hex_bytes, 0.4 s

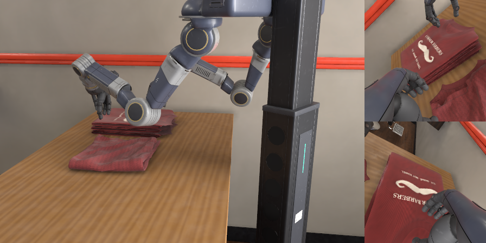R -111 377 1606, -1 100 0, -85 -1 53, 52, tips 15 13 125, 21 80 125, 4 80 125, -13 80 122, -27 83 109. L -315 377 1419, 1 100 0, -15 0 -99, 52, tips 15 -13 124, 21 -80 126, 4 -81 126, -13 -80 122, -28 -83 109. Base. Camera 1309, 0 28 96, 100 0 0

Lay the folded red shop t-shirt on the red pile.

9AE70B81480B812ABC76A8008008008008008008008008008008008008008008007D27EA864803820847741800800800800800800800800800800800800800800800800800800
